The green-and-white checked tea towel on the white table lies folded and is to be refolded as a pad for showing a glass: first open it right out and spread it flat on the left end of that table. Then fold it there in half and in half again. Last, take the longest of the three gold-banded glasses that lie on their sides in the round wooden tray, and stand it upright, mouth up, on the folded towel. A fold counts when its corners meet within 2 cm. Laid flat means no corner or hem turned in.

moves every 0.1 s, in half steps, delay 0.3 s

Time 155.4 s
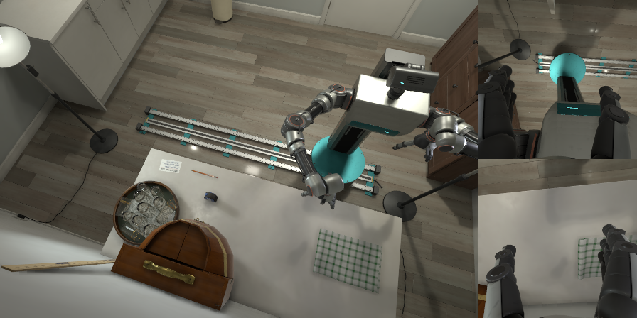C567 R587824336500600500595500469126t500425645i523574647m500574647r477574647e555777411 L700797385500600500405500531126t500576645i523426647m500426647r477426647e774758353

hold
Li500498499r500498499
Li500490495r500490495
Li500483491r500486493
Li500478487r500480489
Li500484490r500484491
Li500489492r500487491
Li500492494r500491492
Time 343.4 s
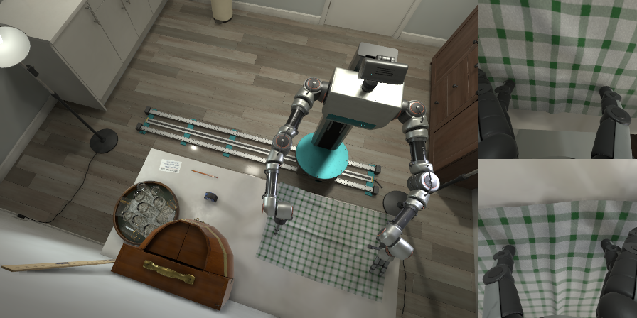C567 R542870319500600500531500595126t500427644i523601631m500571646r477602629e544805401 L667870275500600500531500595125t500573644i523399630m500430647r477397629e710810349

Rt500508500m500487500 Lt500491500m500512500
Rt500507501m500486501 Lt500492500m500513500
Rt500507501m500488501 Lt500492500m500511500
Rt500508500m500493501 Lt500492500m500506500
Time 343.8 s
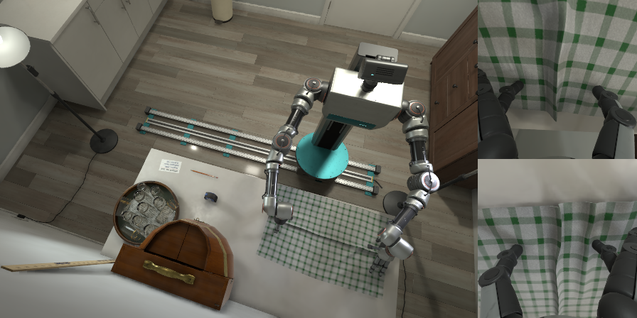C567 R542870319500600500531500595104t500437645i523601631m500559646r477602629e544805401 L667869275500600500531500595104t500563645i523399630m500442646r477397629e710810349

Rt500509500m500494501 Lt500491500m500505500
Rt500510500 Lt500490500
Rt500507500m500499500 Lt500497501i500499499m500508500
Rt500508501i500500499m500482499r500498502 Lt500486501i500501501m500526497r500503502
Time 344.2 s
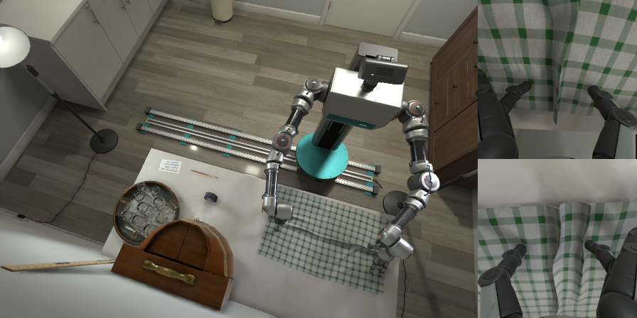C567 R542870319500600500531500595088t500443645i523601631m500549646r477602629e544805401 L667869275500600500531501595086t500556644i523399630m500453646r477397629e710810349

Rt500518499i500497502m500464494r500494505 Lt500475498i500504504m500541490r500506505
Rt500528496i500495504m500452487 Lt500471497i500507506m500539489r500506505
Rt500528496i500494505m500465489r500494505 Lt500499500i500497497m500482503r500497497
Rt500522496i500495503m500483496r500494505 Lt500511500m500467507
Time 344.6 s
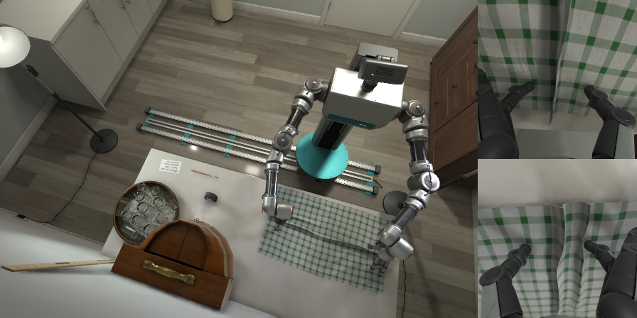C567 R542870319501600500531500595079t500450645i523600631m500547646r477602629e544805401 L667869275500600500531500595072t500551645i523399631m500461646r477398630e710810349

Rt500511499i500496503m500500504r500493505 Lt500518501m500466507
Rt500494503i500511491m500526511r500507494 L500506500t500516501
Rt500483504m500531509r500507494 Lt500512500m500490500
Rt500473503m500532505r500509493 L499502498m500493500
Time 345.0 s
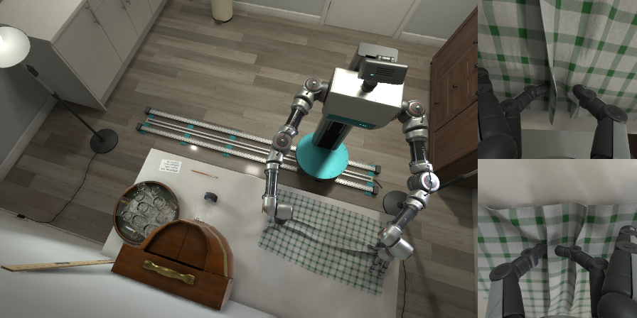C567 R542870319500600500531500595009t500475642i523592638m500503636r477596635e544805401 L667869275500600500531500595046t500536644i523400632m500472646r477400631e710810349

R499504498t500468501m500531502r500505496 L499502498m500494500
Rt500471499m500528500 Lt500501500
Rt500478498m500520499 Lt500495500m500500501
Rt500494499m500514499 Lt500494500
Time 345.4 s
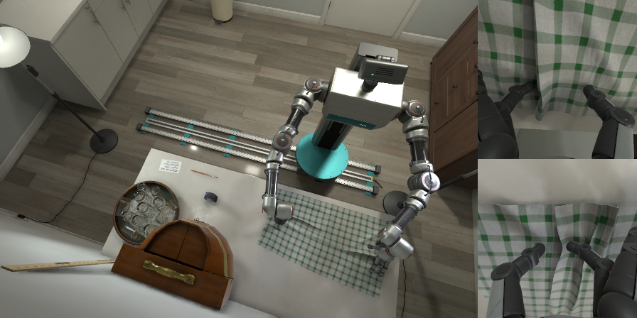C567 R543869319500600500531500595038t500469645i523601631m500525645r477600631e544805401 L667869275500600499531501595078t500551645i523397629m500456646r477398629e710810349

Rt500506500 Lt500494500m500502500
Rt500511501m500504500 Lm500502500
Rt500512501m500500501 Lm500503500
Rt500510500m500497501
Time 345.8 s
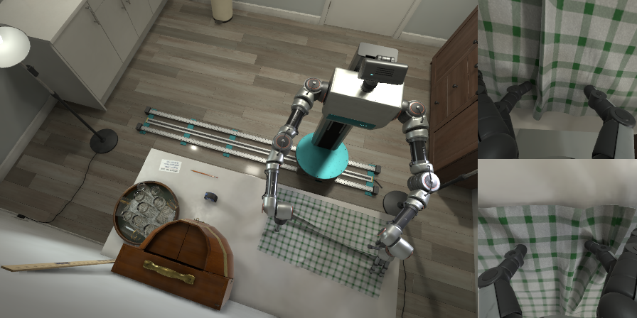C567 R542870319501600500531500595091t500442644i523602629m500551645r477603629e544805401 L667869274500600499531501595078t500550645i523397629m500453647r477397629e711810349

Rt500509500m500495501 Lt500498500
Rt500507500m500494501 Lm500502500
Rm500492501 Lt500499500
Rm500492501 Lm500502500
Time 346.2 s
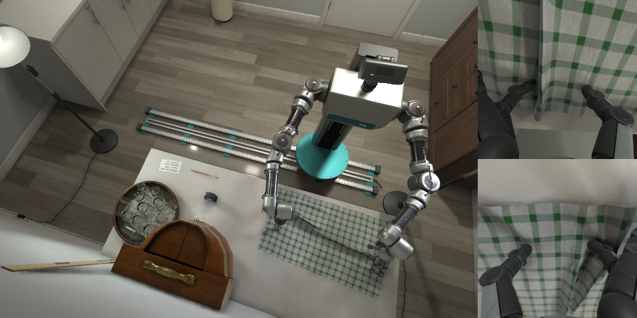C567 R542870319500600500531500595082t500453645i523602629m500553646r477603629e544805401 L667869275500600499531501595074t500547645i523397629m500455647r477397629e711810349

Rm500492500
Rt500501500m500492500
Rm500493500
Rt500499500m500494501
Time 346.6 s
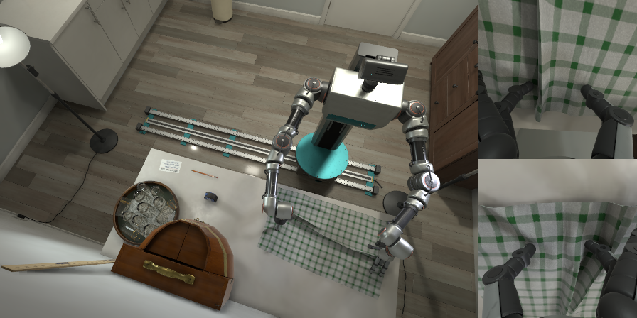C567 R542869319500600500531500595074t500457645i523602629m500549646r477603629e544805401 L667869275500600499531501595072t500546645i523397629m500456647r477397629e711810349

hold
Rt500497500m500498501 Lt500496500m500504500
R499500498t500490501m500505501 L499502498503500498500t500491500m500509500
R499494498t500485501m500513501 L499502498506502499500t500488500m500512500
R499484498t500482500m500521500 Lt500488500m500512500
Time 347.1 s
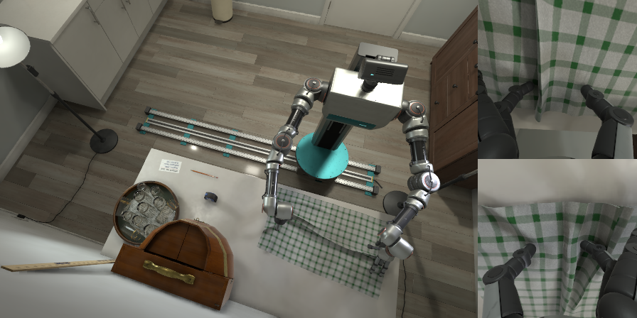C567 R542869319501600500531499595068t500457645i523602629m500543646r477603629e544805401 L667869275500600499531501595072t500546645i523397629m500456647r477397629e711810349

R500476500t500480499m500521499 L500504500502500499500t500488500m500512500
R503474501t500485499 L502504499t500494499i500501501m500510499r500501501
R501474502 Lt500483496i500505505m500525493r500503503
R500476504 Lt500497500i500500501m500502500r500500501
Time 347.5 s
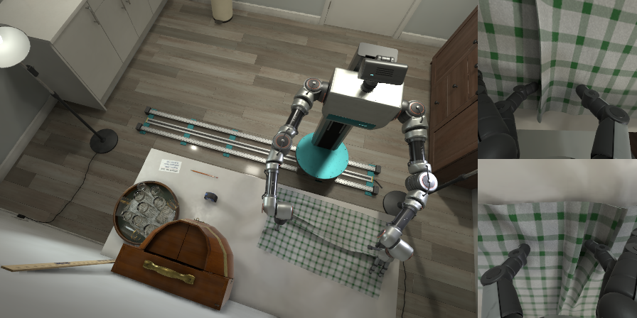C567 R542868319500600500531500595091t500445646i523602629m500554648r477603629e544804401 L666869274500600502531498595053t500536645i523397629m500465646r477397629e708809349

R505480511 Lt500493499i500501501m500508499r500501501
R506484517 Lt500486497i500502502m500515496r500506505
R507488519 L499500498t500486496i500507505
R508494521 Lt500491498i500508506m500510497r500506505
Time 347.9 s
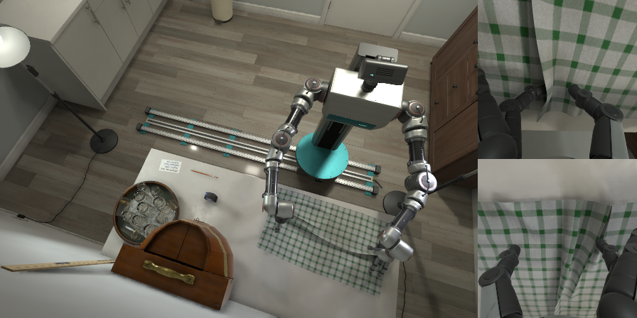C567 R543862319500600500531500595118t500431645i523602629m500567647r477603629e541800403 L667870274500600502531498595026t500525643i523399631m500481644r477398630e707809349

R509498523500500500500 Lt500496500i500507505m500501501r500506505
R510500524 Lt500500502i500507504m500496503r500507505
R510500524 Lt500501502i500507504m500495503r500507505
R510500524 L499500498m500496503r500501501
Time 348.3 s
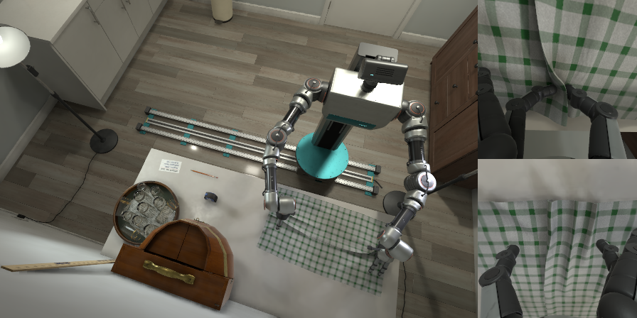C567 R544859324500600500531500595119t500430645i523602629m500568647r477603629e535799407 L666870274500600502531498595004t500515641i523406636m500493641r477404635e706809349

R509500523 Lt500501501i500501501m500497502r500499499
R506500517 Lt500501501i500497498m500497502r500496497
R506500513 Li500494496r500495496
Li500493495r500496497
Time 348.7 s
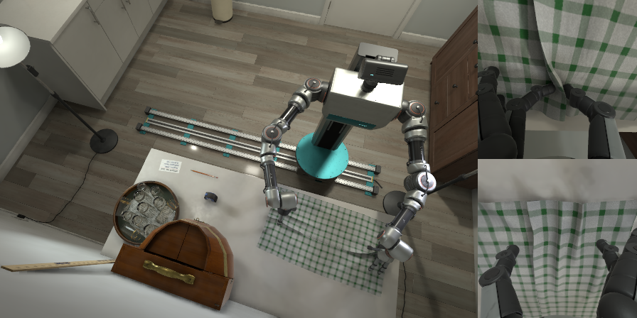C567 R547859329500600500531500595120t500430645i523602629m500568647r477603629e529799411 L666870274500600502531498595009t500516643i523413640m500489645r477409639e705809349

Li500493495r500497497
R500500500 Li500494496m500498501r500497498
Li500495497r500497497
R499500498t500505500m500497500 L500500500t500498500m500502500r500497498
